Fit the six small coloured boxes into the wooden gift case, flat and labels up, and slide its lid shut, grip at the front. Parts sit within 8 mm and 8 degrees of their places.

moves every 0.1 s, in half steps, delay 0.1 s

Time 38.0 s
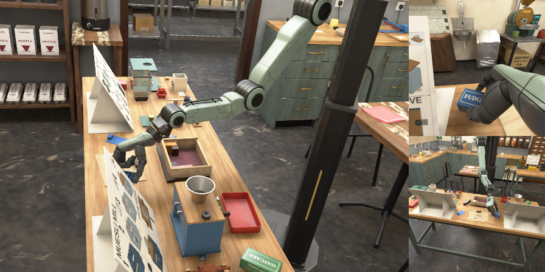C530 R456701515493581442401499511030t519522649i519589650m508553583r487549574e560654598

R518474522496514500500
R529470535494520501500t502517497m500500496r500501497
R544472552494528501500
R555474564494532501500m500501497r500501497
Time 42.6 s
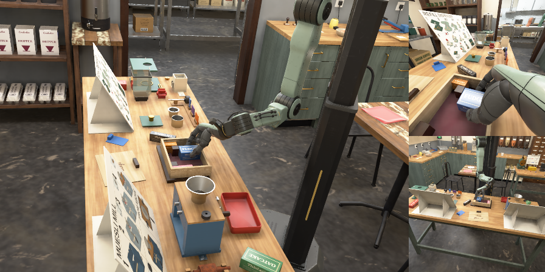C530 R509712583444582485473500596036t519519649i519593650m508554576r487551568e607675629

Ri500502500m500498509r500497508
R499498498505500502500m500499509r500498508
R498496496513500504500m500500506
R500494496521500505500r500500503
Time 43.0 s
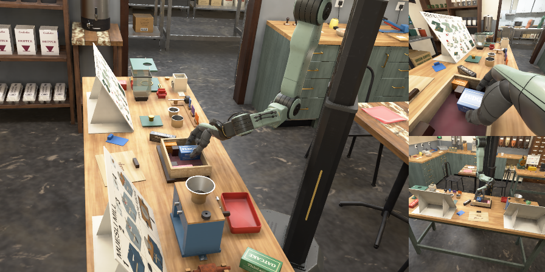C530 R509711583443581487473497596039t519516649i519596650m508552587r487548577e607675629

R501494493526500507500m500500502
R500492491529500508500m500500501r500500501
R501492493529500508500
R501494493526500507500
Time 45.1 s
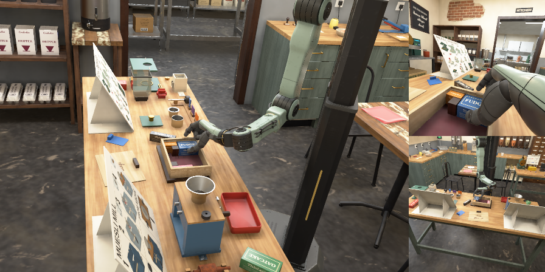C530 R507707591436575516475459588039t519516649i519596650m508552589r487548579e605674625

R516438501
R527434504
R529446508
R521464507
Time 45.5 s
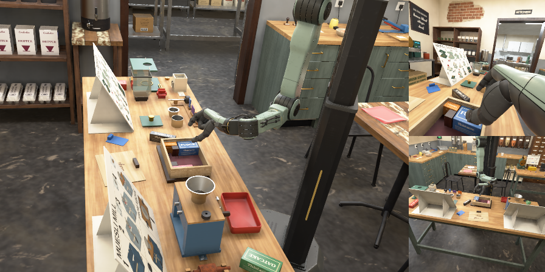C530 R511694591436575516475460588038t519517649i519596650m508552589r487548579e606675627

R511482504
hold
hold
hold
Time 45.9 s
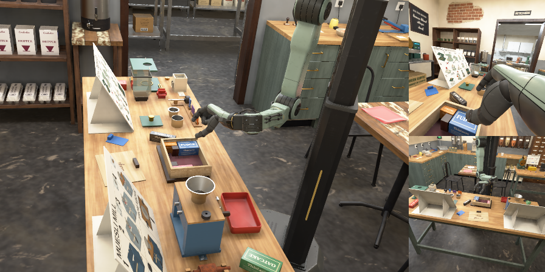C530 R513691592436575516475459588038t519517649i519596650m508552589r487548579e607675628

hold
R506498486497490504500t500496500i500503500
R513498469496482504500t500495500i500504500
R520498454494474505500
R523496444492468506500
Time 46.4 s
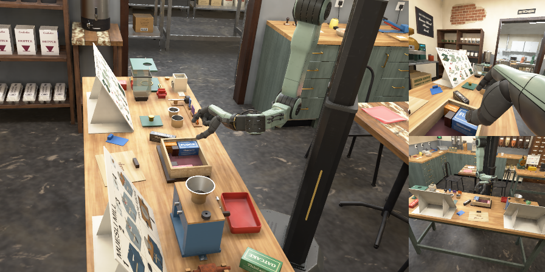C530 R514690588433574511470460587042t519514649i519598650m508552589r487548579e609675630

R525496438491464504500
R524496436490464503500
R522498437490464503500
R521498436490464503500
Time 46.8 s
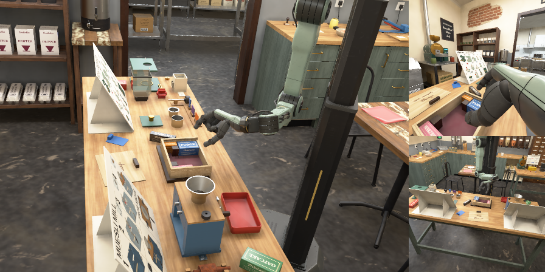C530 R519689574431571489451464579045t519512649i519600650m508552589r487548579e612675636

R523496435489462501500
R524496432491462500500
R522494433493464499500
R521496431492464497500
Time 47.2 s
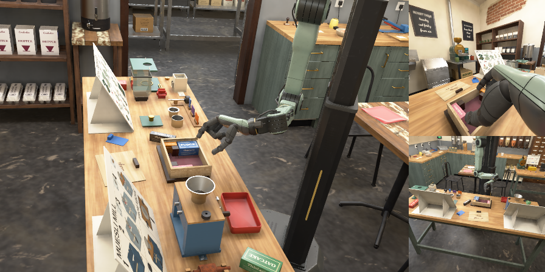C530 R525689558436569466431468565045t519512649i519600650m508552589r487548579e613675640

R521496431492462497500
R521494434494464496500
R518494446494470496500
R513496455496476497500
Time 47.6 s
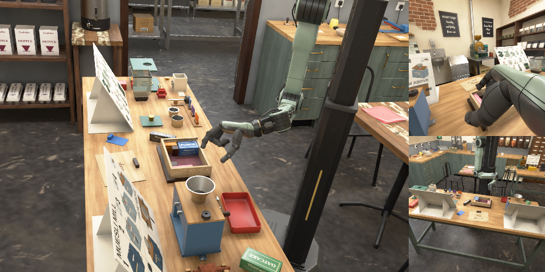C530 R530688543449569448416472546045t519512649i519600650m508552589r487548579e614675641

R511498463496480497500
R510498466496482497500
R512496458498478496500
R516496443498472496500
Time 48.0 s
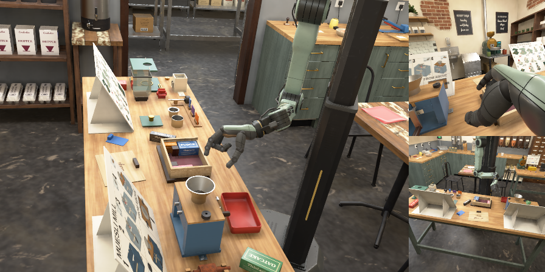C530 R533687533460568439409475533045t519512649i519600650m508552589r487548579e614675641

R520496432499466494500
R520496428499464494500
R521494425501464493500
R522494424501462493500
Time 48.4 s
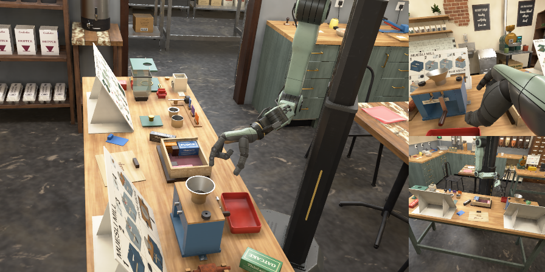C530 R537686521475569432403478513045t519512649i519600650m508552589r487548579e612675636

R521494425501462493500
R521494425504464494500
R521492422506464495500
R521494422506464495500
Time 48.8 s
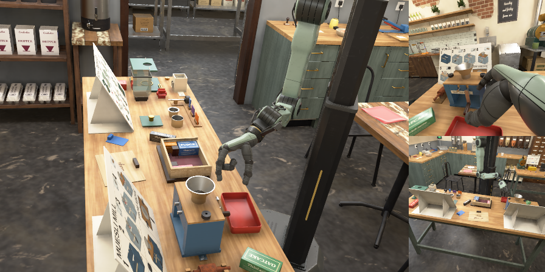C530 R543685504498571429402483486045t519512649i519600650m508552589r487548579e607675626

R522496419507464496500
R523496421509464496500
R523496421510464497500
R521498420511464499500
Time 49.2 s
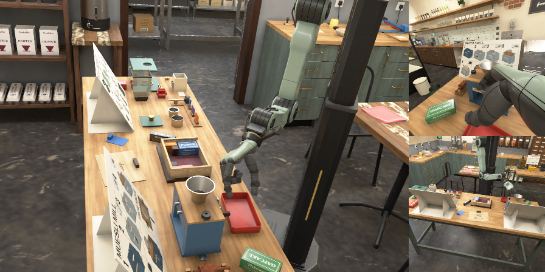C530 R550685485521575437411489457045t519512649i519600650m508552589r487548579e600672611

R521502420511464499500
R519504421512464501500
R517508422513464503500
R514512426513466504500
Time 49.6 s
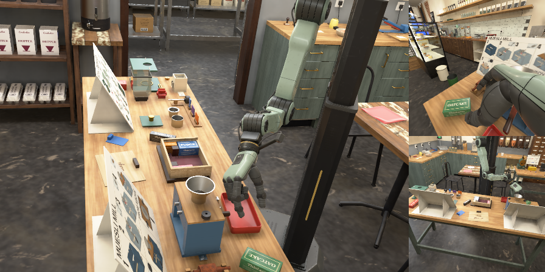C530 R555685468536580451426493434045t519512649i519600650m508552589r487548579e591665593

R512516438512470505500
R510518453509476504500
R508520467507482505500
R505520475507486505500
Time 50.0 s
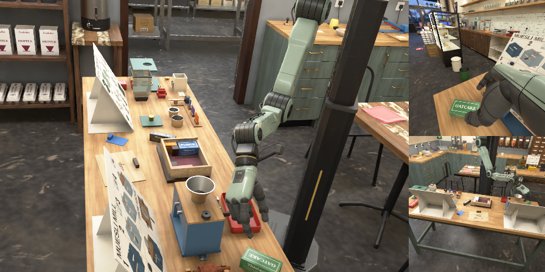C530 R558689456542584466441497419045t519512649i519600650m508552589r487548579e584654577

R504526480507486505500
R503532483504484504500
R501532488504490503500
R500528496502496504500
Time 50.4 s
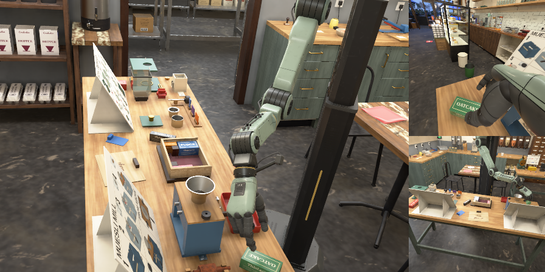C530 R559694450543587476452500412045t519512649i519600650m508552589r487548579e581647570

R502516499
R501504502500500500500
hold
hold
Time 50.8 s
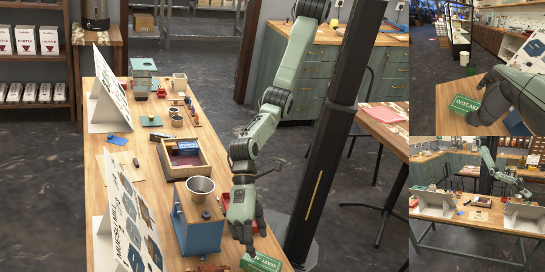C530 R559699449542588479455500411045t519512649i519600650m508552589r487548579e581645568

R507518496
R516534492
R521538489
R520536490
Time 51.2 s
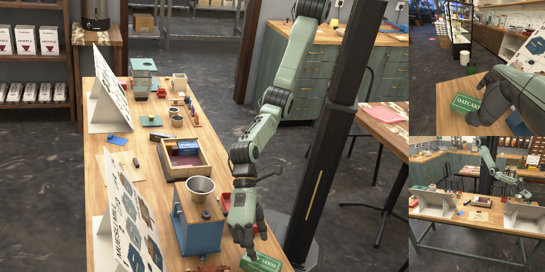C530 R561703449543588479455501411045t519512649i519600650m508552589r487548579e581645567

R514530493
R507524496t500503500i500499500
R502524499t500506500i500496500
R501524502
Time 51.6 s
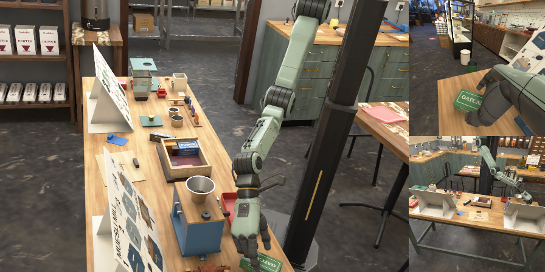C530 R564709447543588479455500411045t519512649i519600650m508552589r487548579e582643565

R501514502t500505500i500495500
Rt500504500i500495500
Rt500504500i500495500
Ri500495500
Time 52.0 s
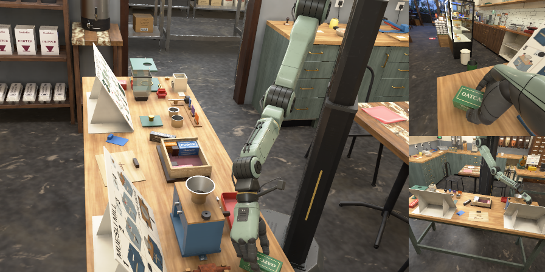C530 R564713447543588479455500411035t519519649i519594650m508552589r487548579e582642564

Rt500503500i500499500
Rt500499500
Rt501506499i501492499m500500499r500500499
Rt501514498i502484498m500500496r500500497
R500496500t502520496i503478496r500500496
R500474500t501520496m500500496
R500452500t501522496i502479496m500500496r500500497
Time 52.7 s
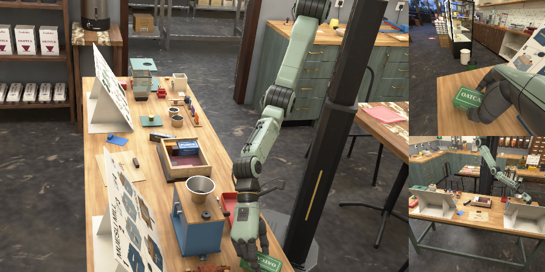C530 R564713447542588479455500411030t520522649i520590650m508552586r487548577e582642565

R500444504m500500496r500500497
R500448509499502498500m500500496r500500497
R499460516498504496500t502521496m500500496r500501497
R500472522497504495500m500500496r500501497
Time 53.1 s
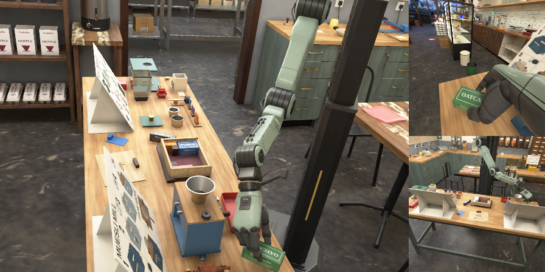C530 R564702448542588478454500411029t519523649i519590650m508552581r487548573e583646568

R499472538496508491500
R500468554495510489500m500501497r500501497
R501472569495512489500
R499474579495512489500
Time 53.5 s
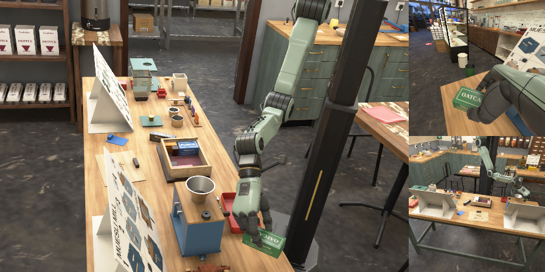C530 R564696456545585473449500414029t519523649i519590650m508553577r487549570e586654578

R497478587494514487500m500501499r500502499
R495478597492516488500
R491482598493516490500
R491486585496514491500
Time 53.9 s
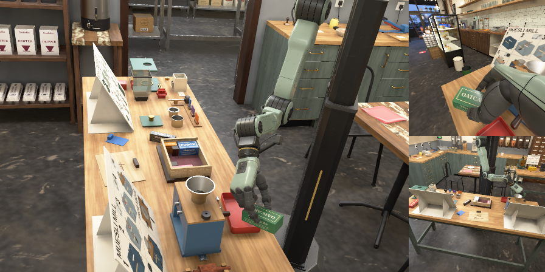C530 R563690474548579462439499421030t519523649i519590650m508554575r487551568e591666596

R488492564497510495500
R487496545498506496500
R487498536500506496500
R478498545498508496500
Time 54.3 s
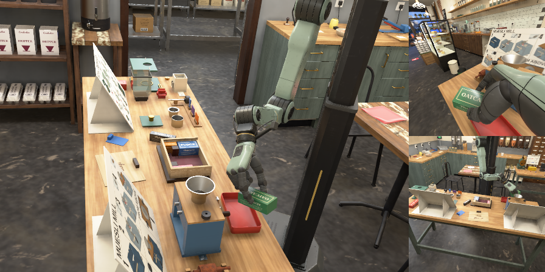C530 R561687489547576456432499427030t519523649i519590650m508554575r487552568e596671609

R468496561496510497500
R454494579496514497500
R444496589498516496500
R437498589498518496500
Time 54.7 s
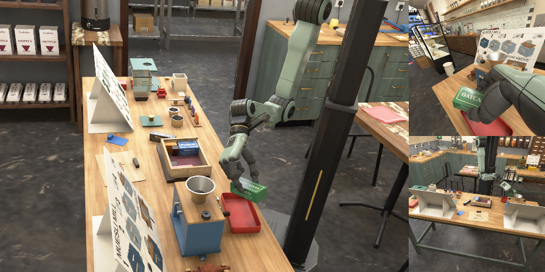C530 R553686502545574450426500433030t519523649i519590650m508554575r487552568e599673618

R435498589499518498500
R434500587501518502500
R434498587504518503500
R434498587505518502500
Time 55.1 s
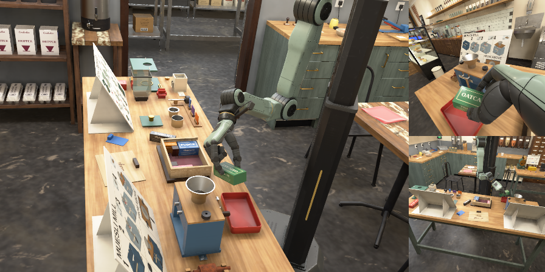C530 R541686519539573444418500443030t519523649i519590650m508554575r487552568e603674626

R434498587506516504500
R433498585509516504500
R433500585512516505500
R433500585513516504500
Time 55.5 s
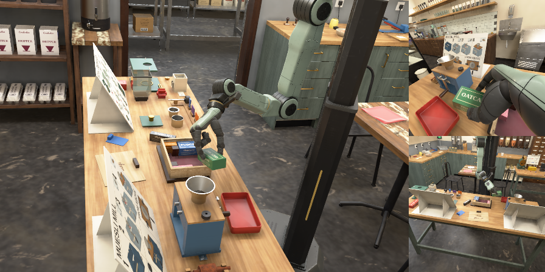C530 R526686538530575442411500454030t519523649i519590650m508554575r487552568e604675629

R434502582514516506500
R435508580517514507500
R444514571516512505500
R457518553513510504500
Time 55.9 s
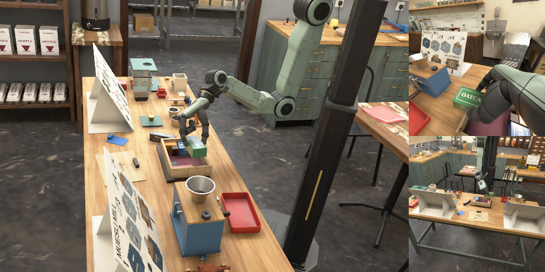C530 R510687559519583447406500466030t519523649i519590650m508554575r487552568e601674630

R471522535513508504500
R481524521511506504500
R490524512505504502500
R495528507504502503500
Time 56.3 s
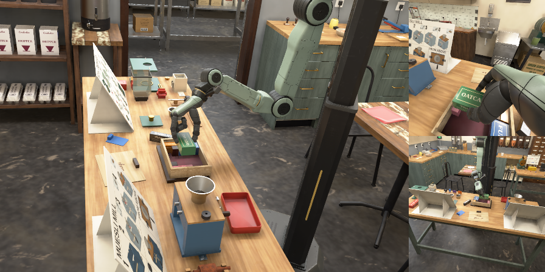C530 R502692568514587453404500472030t519523649i519590650m508554575r487552568e599674630

R497526504
R500516500
R500506500
hold
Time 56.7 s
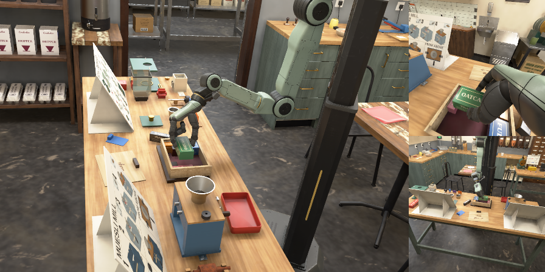C530 R501697569513588454404500472030t519523649i519590650m508554575r487552568e600674630

hold
R501502502502502499500
R503508501501504497500
R502514499
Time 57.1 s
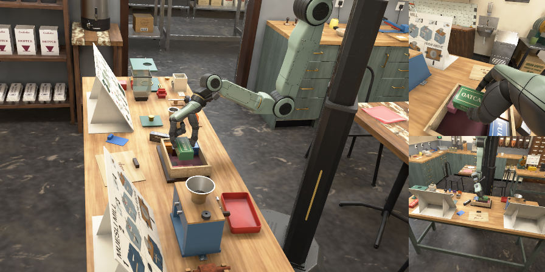C530 R501697569513588455404500473030t519523649i519590650m508554575r487552568e601674631

R500518500
R500518500
R501516502
R501518502
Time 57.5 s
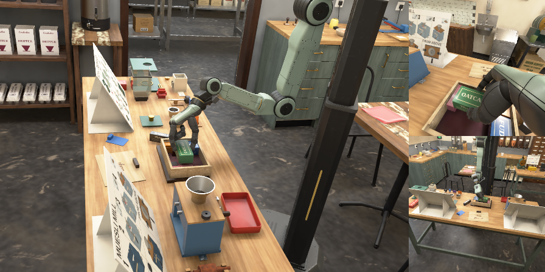C530 R501701569513588455403501474030t519523649i519590650m508554575r487552568e602674631

R500520500
R499524498
R497528499
R498528501
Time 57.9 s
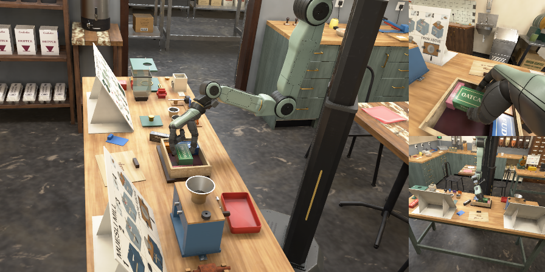C530 R501706568513588455403501474030t519523649i519590650m508554575r487552568e602675631

R498526501t501516497i502484497
R500516500t501505499i501495499
R500506500t500499500i500501500
hold
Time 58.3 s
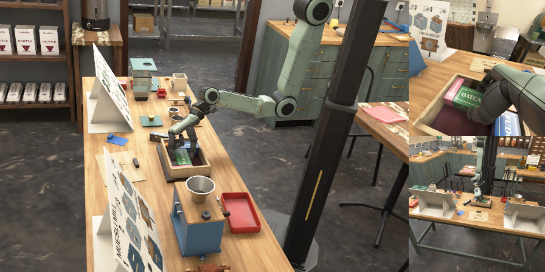C530 R501711568513588455403501474031t519522649i519590650m508554575r487552568e603675631

Ri500501500
Rt500499500i500501500
Rt500497500i500503500
Rt500495500i500505500m500499504r500499503
Ri500504500m500498508r500499506
Rt500498500i500502500m500499510r500499506
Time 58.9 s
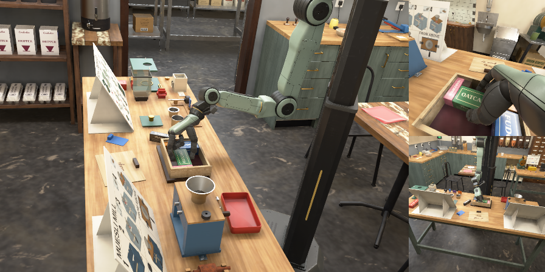C530 R501711568513588455403501474037t519518649i519594650m508554576r487552568e603675631

R500492500m500499509r500499506
R500472500i501501500m500500506r500498505
R499456503500502500500t501499500i501503500r500498505
R496456509497504499500t500495500i500505500m500500502
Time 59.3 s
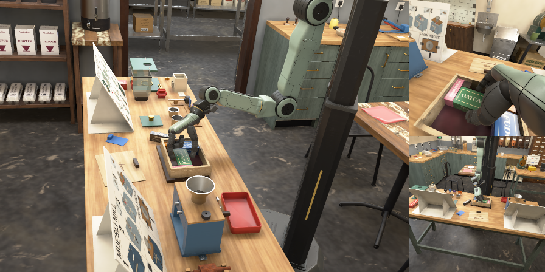C530 R501709569513588455403501474039t519516649i519596650m508552587r487550576e603675631

R495466516497504499500t500492500i500508500
R493474521495506498500t500489500i500510500r500500501
R489478528492508497500t500489500i500511500
R483476547489512496500t500489500i500511500
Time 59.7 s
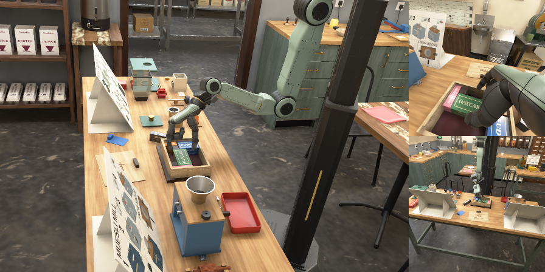C530 R500701571512587453403501477048t519510649i519602650m508552589r487548579e602675631

R476474568486516498500t500489500i500511500
R469476585484518499500t500489500
R464480594484520499500t500489499i500510498
R463486599487522500500
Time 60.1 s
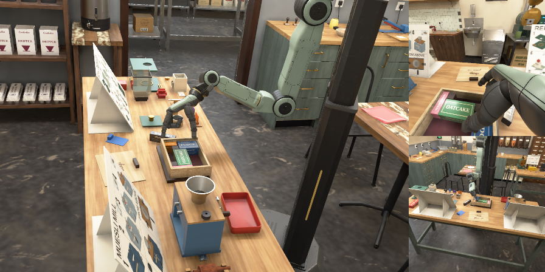C530 R495695585507581442401500489072t519494649i519618650m508552589r487548580e603675633

R464492598488522499500
R466498593488522499500
R469504585489522501500
R474512569492518502500
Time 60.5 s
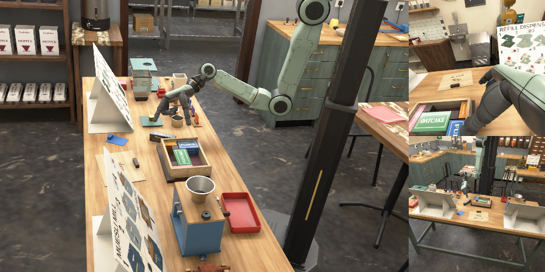C530 R487693604498575434400501503082t519488648i519625648m508552589r487548580e601674635

R481516547496514502500
R488518529498510501500
R494520519498508501500
R496524511
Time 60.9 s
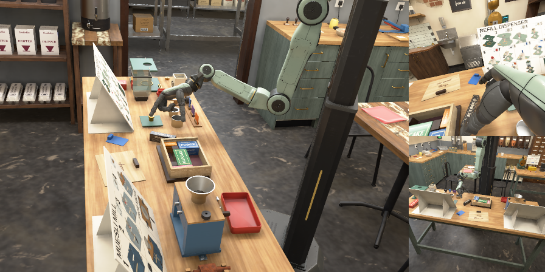C530 R481696618489571431401500516082t519487647i519625648m508552589r487548580e600674636

R498524505500504500500
R499514503
hold
hold
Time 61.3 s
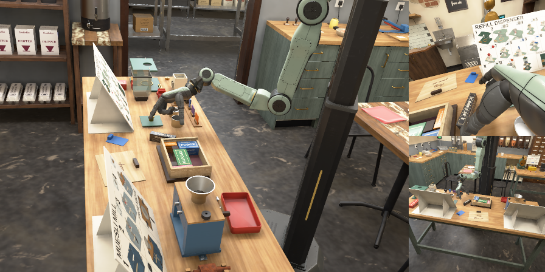C530 R481700619487571430402500519082t519487647i519625648m508552589r487548580e601674636

hold
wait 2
R497516486
R495530471
R491538464
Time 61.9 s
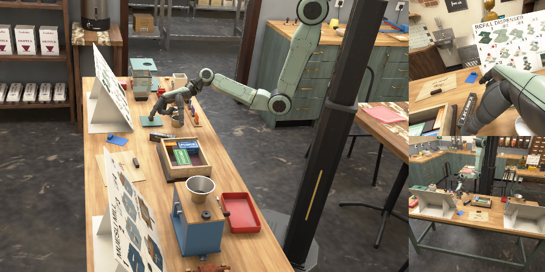C530 R480701618487571431402500519082t519487647i519625648m508552589r487548580e601674636

R492536466
R494530474
R497526486t500506501i500493502
R499524494t500509501i500490502
